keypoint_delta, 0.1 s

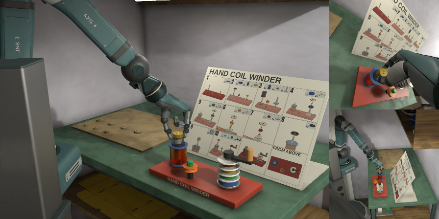R 21 379 1007, -1 100 2, 96 0 26, 10, tips 15 31 124, 15 70 125, 7 44 66. Base. Camera 495, -1 29 96, 100 4 0

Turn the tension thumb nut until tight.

R500499500510501503490500497t501513496i502485496m500501497 B500500500
